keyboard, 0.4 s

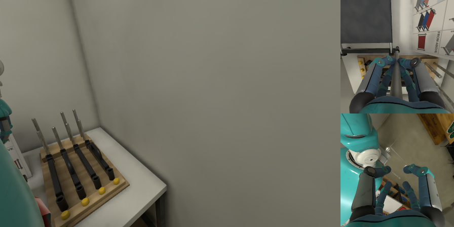R 117 -271 -416, 13 98 -14, -68 -1 -73, 40, tips 0 -27 123, 27 0 123, 0 27 123, -27 0 123. L -510 219 308, -13 98 -14, -99 -13 -2, 6, tips 0 10 123, 12 0 123, 0 -10 122, -9 0 122. Base. Head 43 23. Camera 438, 0 39 92, 100 0 0

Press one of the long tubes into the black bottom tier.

L> d1 f5 w1 j1 x6 middle 1 0 0 ring -1 0 0
